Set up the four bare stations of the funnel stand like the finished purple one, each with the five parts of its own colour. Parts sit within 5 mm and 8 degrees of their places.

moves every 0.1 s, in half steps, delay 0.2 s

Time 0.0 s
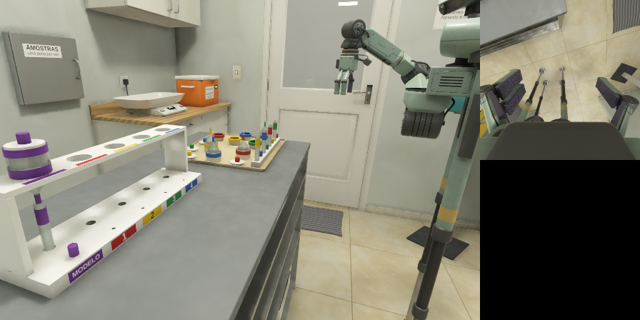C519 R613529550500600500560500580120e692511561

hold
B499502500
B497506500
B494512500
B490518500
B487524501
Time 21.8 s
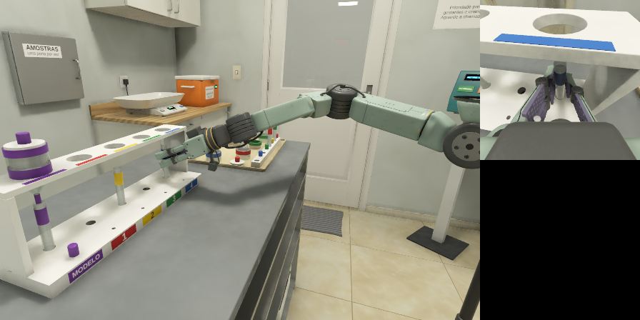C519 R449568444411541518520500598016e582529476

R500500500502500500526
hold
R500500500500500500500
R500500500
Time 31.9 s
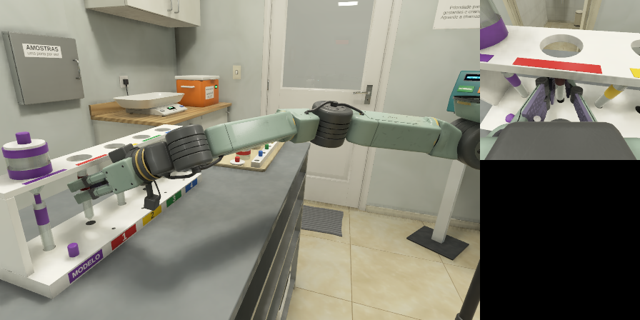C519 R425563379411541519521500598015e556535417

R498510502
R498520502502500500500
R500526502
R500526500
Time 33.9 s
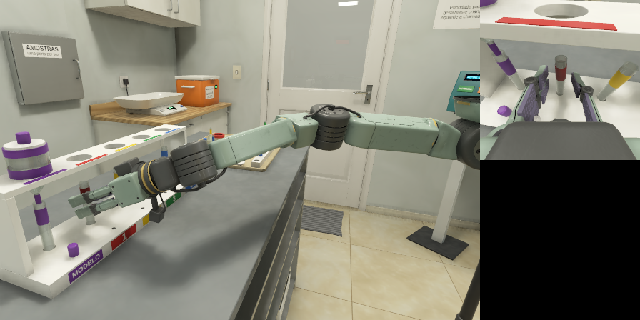C519 R428569378410540519520500598042e556537421

R587490557498508498500
R585490574498508498500
R583490582500508498500
R578490584500508500500
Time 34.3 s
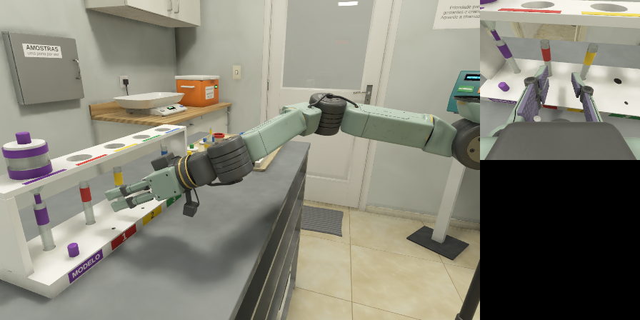C519 R445567384411540521523500597042e560532439

R576490586500510500500
R576490590500510498500
R572490589500510498500e557482578
R571490593500510500500e561484576
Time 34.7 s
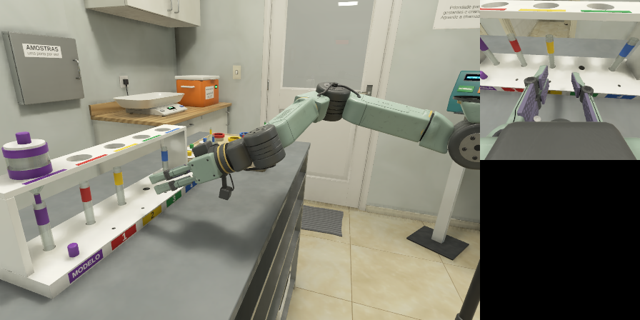C519 R462565401412540526528500596042e569526458

R570490591500510500500e565486573
R569490595500510498500
R567490593500510498500
R567490597502510500500
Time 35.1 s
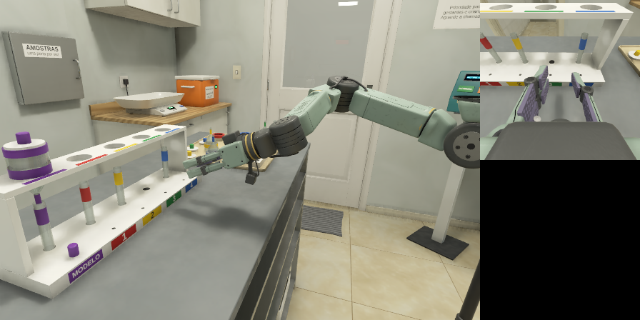C519 R478563420414540531534501594042e582522474

R567490597502510500500
R565490595500510500500
R565490597500510500500
R563492596500510500500
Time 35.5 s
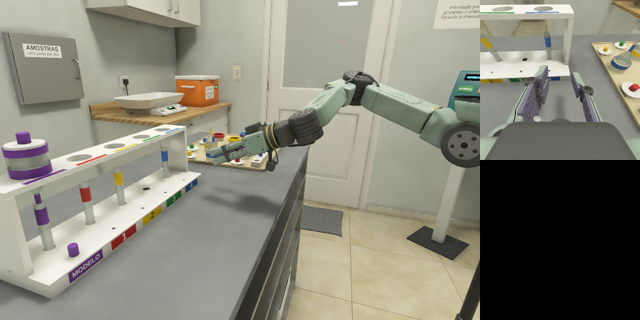C519 R492561439416540537540500592042e598518486

R563492598500510500500e601496538
R563494598500510498500e603500534
R561494596500508498500
R561494598500510500500
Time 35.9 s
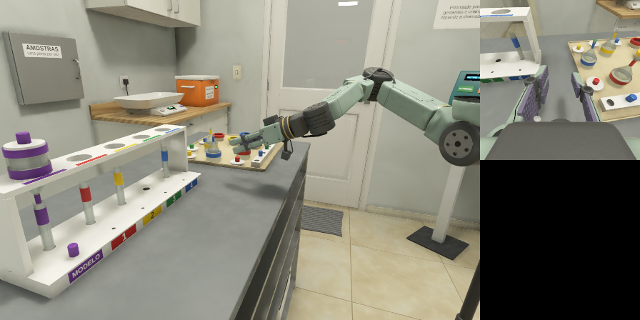C519 R505559459419540542546500589042e619516495

R561496600500510500500
R559496598500508500500
R559496598500508500500
R559498598500510500500
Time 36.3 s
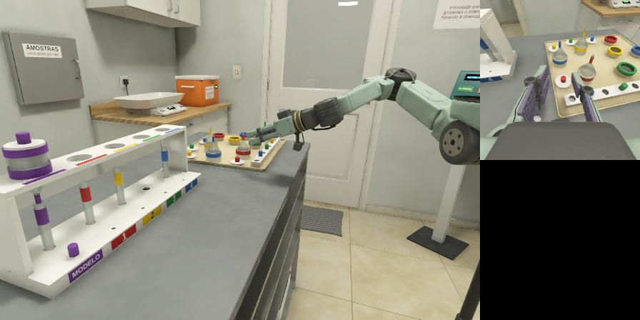C519 R518558480422541547552500586042e641516499

R559500600500510500500
R555502598500508500500
R555504600500508500500
R555506600500508500500
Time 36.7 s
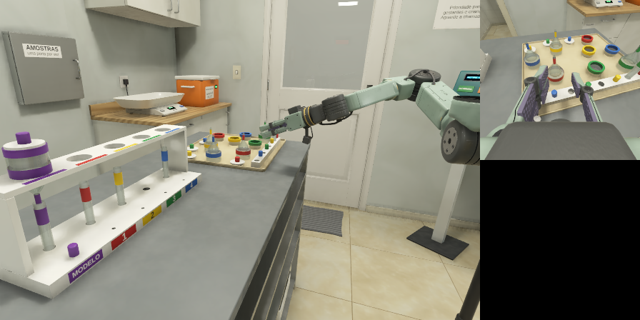C519 R531557500425541552557500582042e661517498

R555508602500508500500
R551510601500508500500
R546514603500508500500
R539518600500508500500
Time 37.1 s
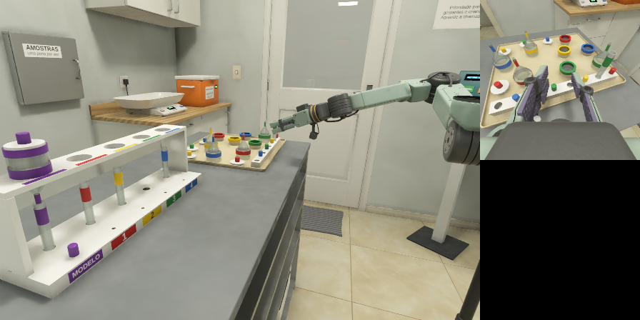C519 R542559521428541556561500579042e676519495

R531526597502508500500
R517528578502506500500
R503526553
R494514524500502500500
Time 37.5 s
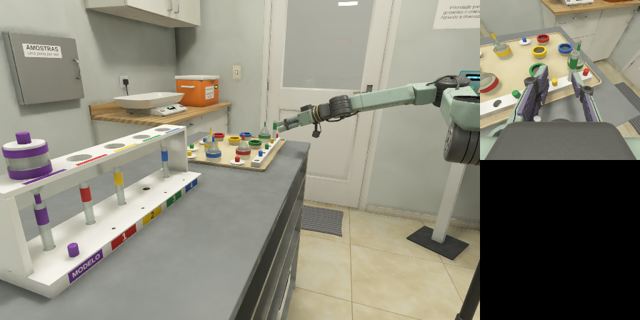C519 R551562542431541560565500576042e681522494

hold
hold
hold
hold
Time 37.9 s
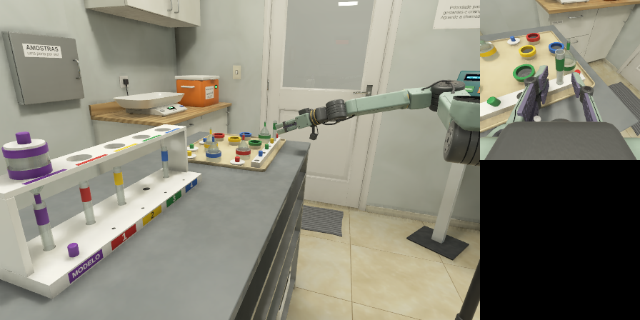C519 R551566550432541561566500575042e680525495

R483506514
R467512529
R461516534
R467514529
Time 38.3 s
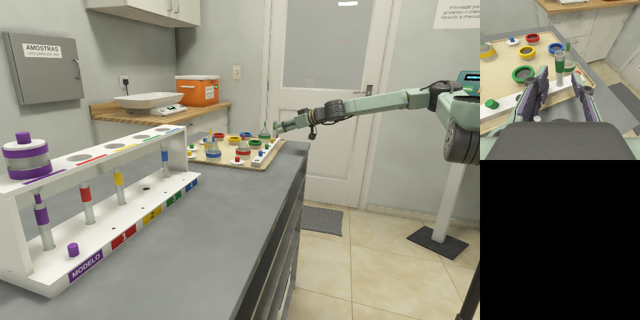C519 R549567551432540561567500575042e679525496

R480508516
R493502505
hold
hold
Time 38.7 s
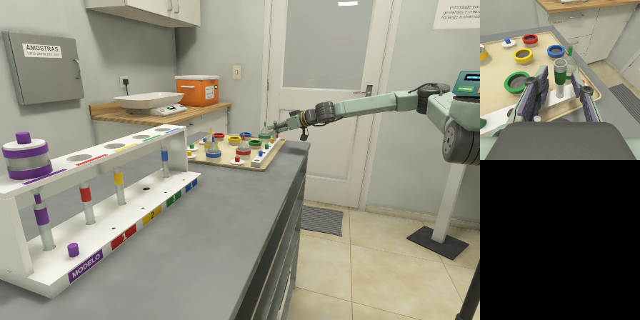C519 R543569556432541561567500575042e671528499

R500500500500500500467
hold
hold
hold
hold
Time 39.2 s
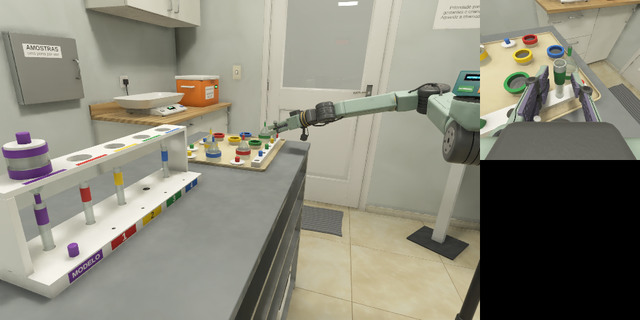C519 R543569556432541561567500575037e671528499

hold
hold
hold
R500496500
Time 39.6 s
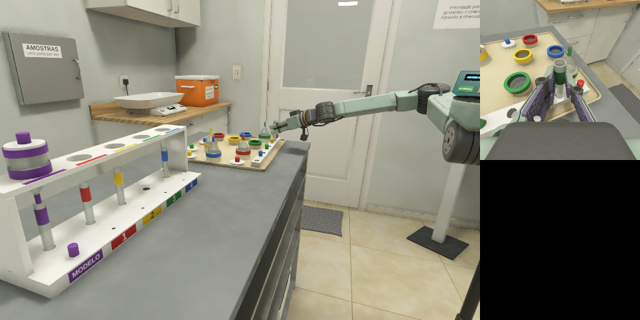C519 R543569556432541561567500575016e671528499

R500478500
R498460498
R495446489
R486444475500496500500
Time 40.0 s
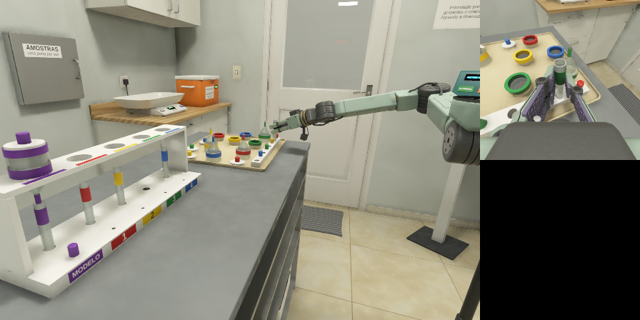C519 R543567556432540561567500575016e671526499

R473442451500494500500e493470493
R460446430500492500500e486482499
R452454415500492500500e476486502
R446460408500492500500e469504509
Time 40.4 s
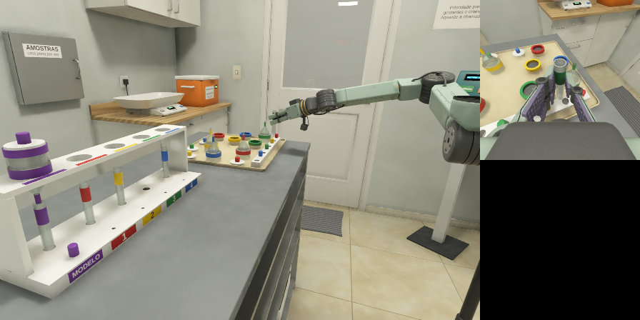C519 R540556551430540559565500576016e670518497

R443466406500490500500e465506511
R442472408500490500500e457494508
R441476404500490500500e449482503
R443480404500490500500e445490505
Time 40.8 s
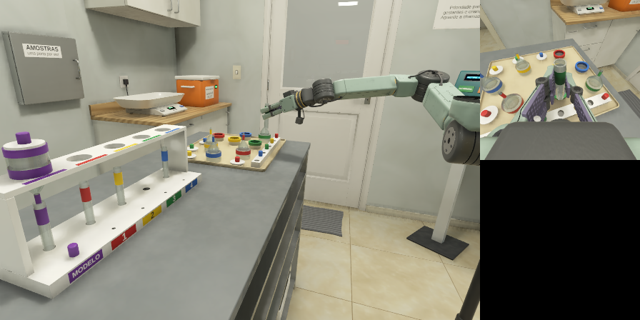C519 R528546530426541554559500580016e662516498

R439484402500488500500e439518512
R441486404500490500500e435520512
R441492404500490500500e431504503
R443494404500490500500e430492497
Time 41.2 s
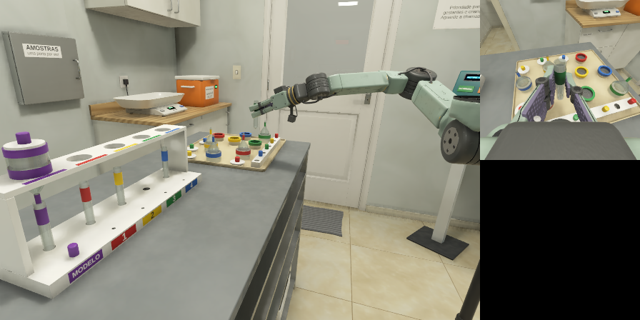C519 R517543512423541549554500584016e653516499

R443498402500488500500
R443500402500488502500
R441506400500488500500
R441508402500490500500
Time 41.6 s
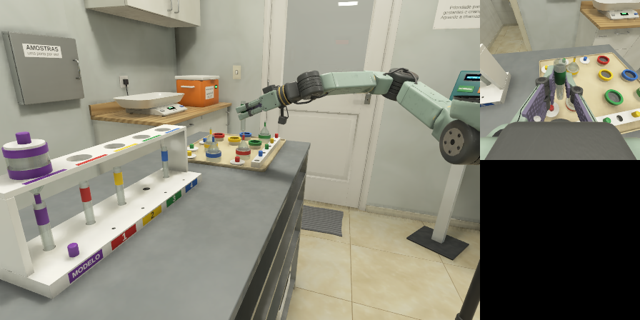C519 R505541492420541544548500588016e638516499

R441512400500490500500
R443514400500488500500
R445518402500488500500
R445522404500490500500
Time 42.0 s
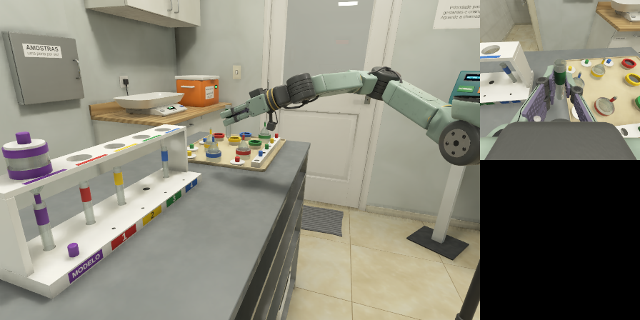C519 R492543471417541537541500591016e620515496

R447526407500490500500
R445528404500490502500e421524462
R445532406500490502500e422530458
R442536410500490500500e426528455
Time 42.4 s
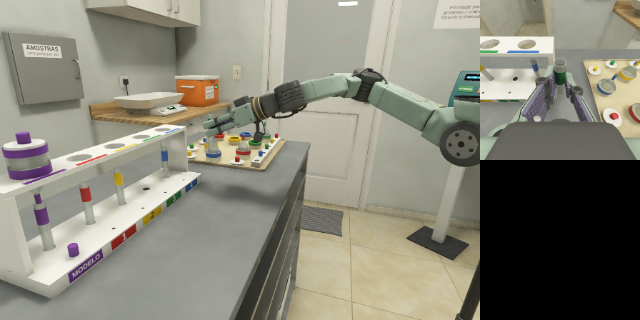C519 R480547451414541531534499594016e603517489

R438538414500490500500e429514447
R432540415500490500500e429514441
R426538433500490500500
R420534450498490500500
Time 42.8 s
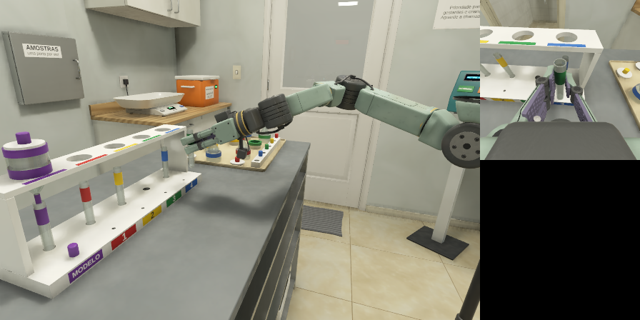C519 R468555432412540525527500596016e587522479

R418524476
R422512495500496502500
R435506508
R453502512500498500500
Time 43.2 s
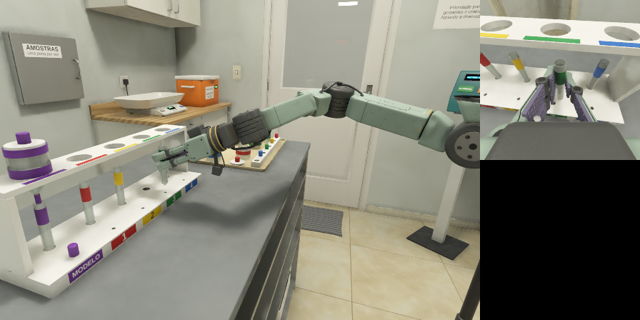C519 R452562421411541520522500598016e575527467

R475500510
R491498505
hold
hold
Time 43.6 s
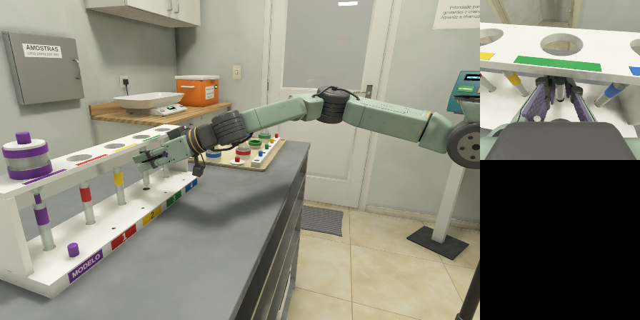C519 R441563422411541519521500598016e570530461

R500502502500500502500
R500508502
R500518502
R500524502
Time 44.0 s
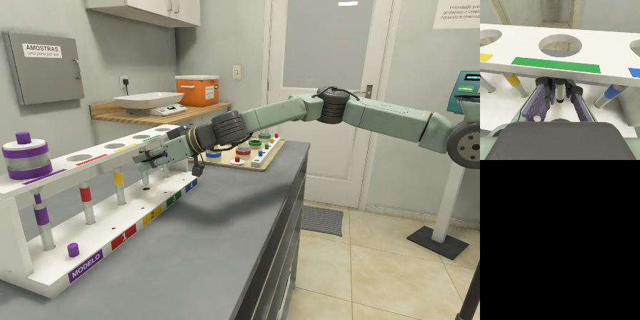C519 R441563422410540519521500598016e570530462

R500526500
R500524500
R500516500
R500506500
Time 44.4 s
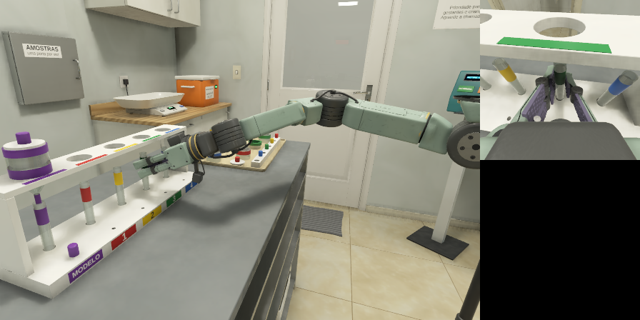C519 R441567422410540519521500598016e570532462

hold
hold
R500500500500500500526
hold
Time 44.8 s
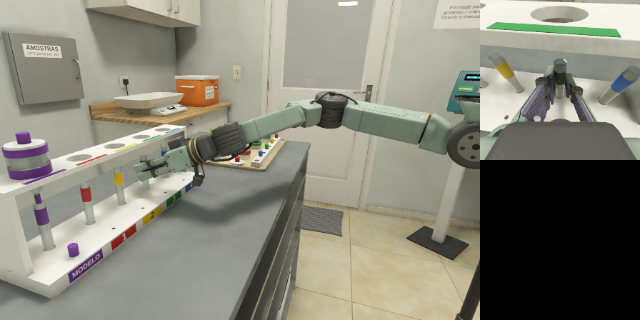C519 R441569422410540519520500598016e570533462

hold
hold
hold
hold
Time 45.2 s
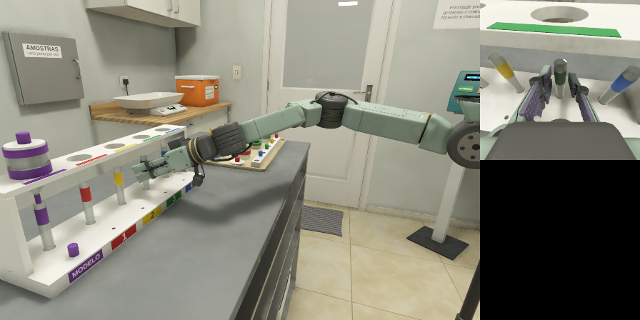C519 R441569422410540519520500598034e570533462

R502500500
R520498498
R543494494
R563490496498502496500
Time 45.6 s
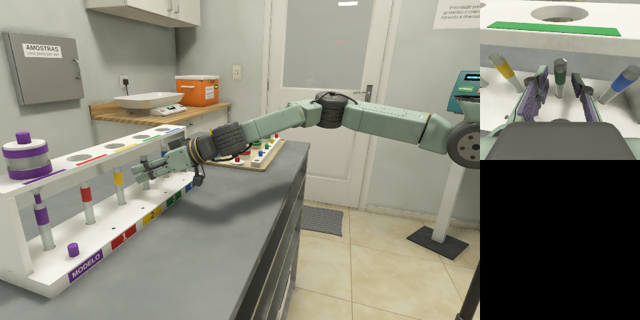C519 R441569422410540519521500598042e570533462

R576490505499504492500
R584488528497504488500
R588484549496506484500
R586480564496508480500
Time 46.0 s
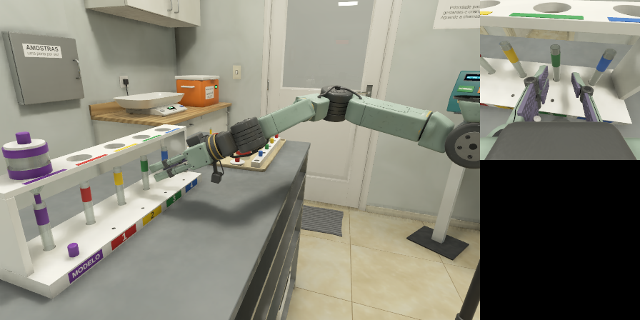C519 R455567422412543520522500598042e575529469

R582480568496508480500e567462551
R577480576494508479500
R577478582494508477500
R573478581494508477500
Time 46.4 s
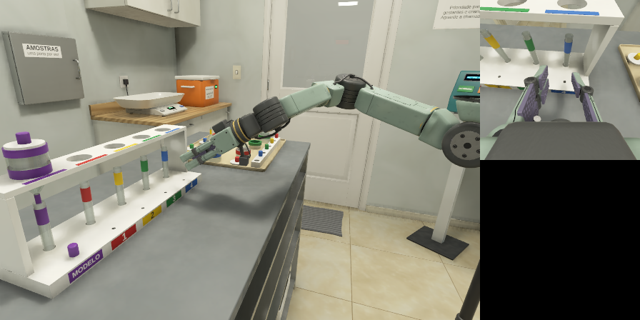C519 R473563435419555522527500596042e588521480

R571480581494508477500e569490539
R568482585492508477500e564512540
R566484587492508477500e563512536
R566486589492508479500
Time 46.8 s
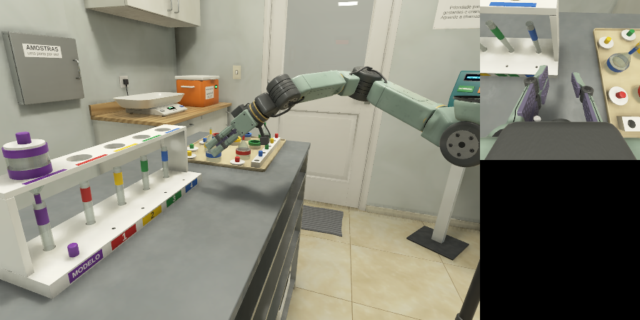C519 R488559452430567524532500595042e604516488

R566488589492508479500
R566492589492508479500
R567496593492510479500
R564502588492508481500
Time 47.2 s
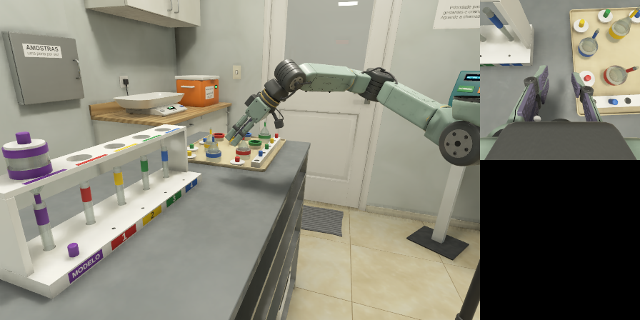C519 R502556470442578523537500593042e617516495

R564510590492508481500
R560526582494508481500
R551538571494506483500
R536542548495504487500
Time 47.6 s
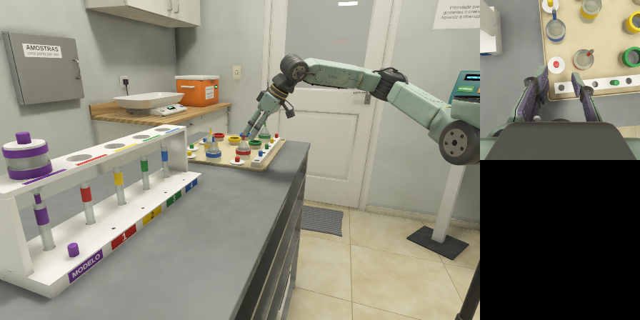C519 R516557489454586521542501591042e629517498

R521542528497504492500
R507526509498502496500
hold
hold
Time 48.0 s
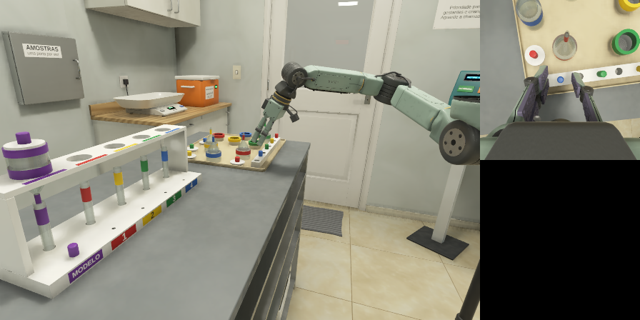C519 R522566498462590519545500589042e634520500

hold
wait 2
R498522500500500500494
R498542500e497524506
R498548500e495526506
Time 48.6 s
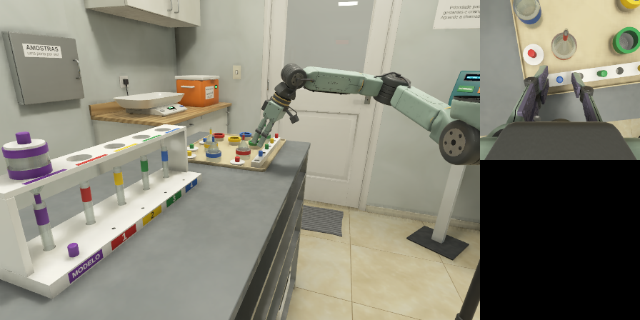C519 R522566498462591519545500589042e634521500

R500542500e501524506
R500524500
hold
hold
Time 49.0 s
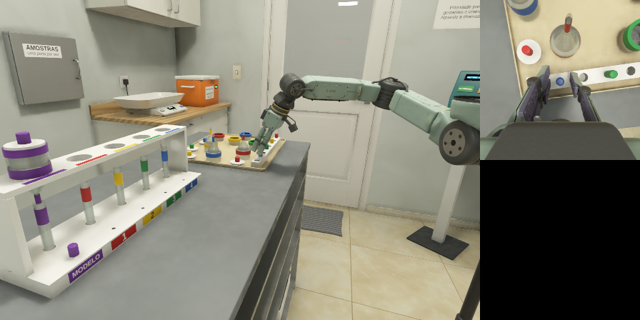C519 R522574498462591519545500589036e634525501

hold
R500500500500502500472
hold
R500500500500500500500
hold
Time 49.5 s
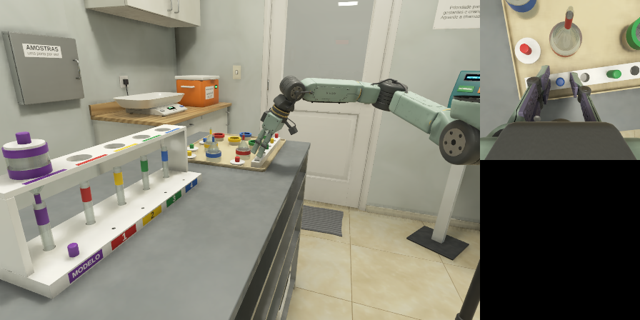C519 R522576498462591519545500589035e634526502

hold
hold
hold
hold
